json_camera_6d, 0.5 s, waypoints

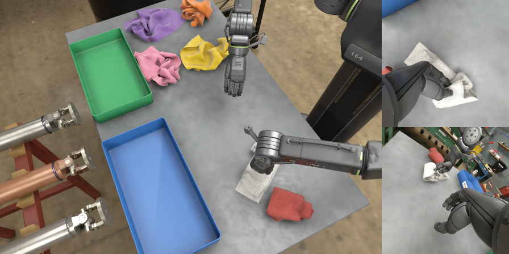R 158 -135 930, 4 48 88, -12 87 -47, 40, tips 13 13 104, 17 66 105, 4 66 106, -10 66 102, -23 68 92. L 234 88 877, 48 -20 86, 39 -82 -41, 4, tips 12 -28 105, 18 -44 106, 3 -45 106, -11 -42 103, -24 -43 92. Base. Camera 1679, -3 -48 -88
{"right": {"position": [0.158, -0.135, 0.930], "rotation": [0.993, 0.086, -0.087, -0.117, 0.873, -0.473], "gripper": 0.040, "thumb": [0.013, 0.013, 0.104], "index": [0.017, 0.066, 0.105], "middle": [0.004, 0.066, 0.106], "ring": [-0.010, 0.066, 0.102], "little": [-0.023, 0.068, 0.092]}, "left": {"position": [0.234, 0.088, 0.877], "rotation": [-0.785, -0.531, 0.320, 0.391, -0.825, -0.408], "gripper": 0.004, "thumb": [0.012, -0.028, 0.105], "index": [0.018, -0.044, 0.106], "middle": [0.003, -0.045, 0.106], "ring": [-0.011, -0.042, 0.103], "little": [-0.024, -0.043, 0.092]}, "base": [0.000, 0.000, 0.000]}

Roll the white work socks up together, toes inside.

{"right": {"position": [0.158, -0.135, 0.930], "rotation": [0.993, 0.086, -0.087, -0.117, 0.874, -0.472], "gripper": 0.040, "thumb": [0.013, 0.013, 0.104], "index": [0.017, 0.066, 0.105], "middle": [0.004, 0.066, 0.106], "ring": [-0.010, 0.066, 0.102], "little": [-0.023, 0.068, 0.092]}, "left": {"position": [0.227, 0.092, 0.868], "rotation": [-0.788, -0.528, 0.317, 0.444, -0.844, -0.302], "gripper": 0.026, "thumb": [0.013, -0.019, 0.104], "index": [0.017, -0.058, 0.105], "middle": [0.004, -0.059, 0.105], "ring": [-0.010, -0.058, 0.102], "little": [-0.023, -0.060, 0.092]}, "base": [0.000, 0.000, 0.000]}
